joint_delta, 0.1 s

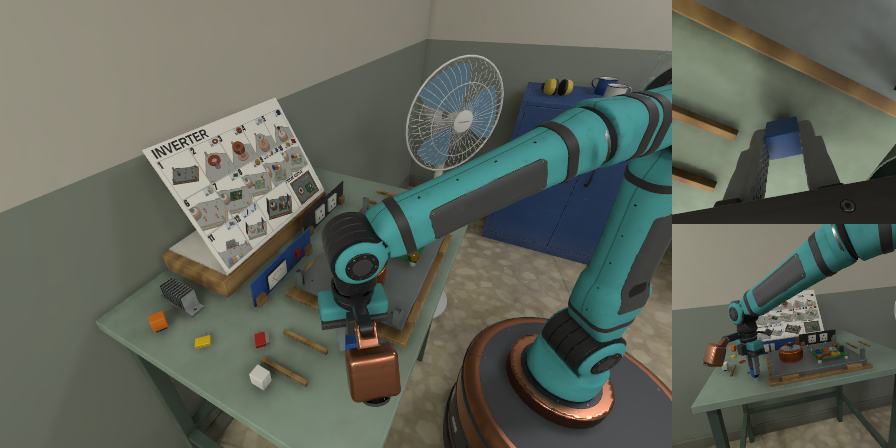R joints -63 4 106 0 69 -86, 346 551 851, 0 0 -100, -53 -85 0, 27. Base. Camera 77 818 1385, 62 -53 -58, -66 -75 -1

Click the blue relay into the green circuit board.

R510482482500536515487 B500500500
